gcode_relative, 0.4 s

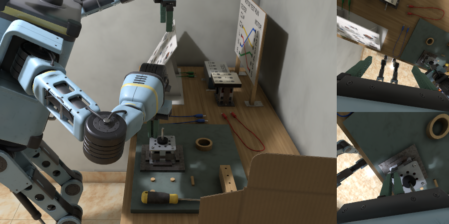R 391 -253 97, 1 1 -100, 90 -44 1, 7. L 482 47 376, 0 0 -100, 0 -100 0, 110. Base. Camera 232 -1248 734, 18 86 -48, 98 -19 3

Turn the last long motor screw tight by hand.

T1 G91 G1 X1.6 Y1.9 Z-0.1 A0.5 B0.0 C-9.1 S0.0
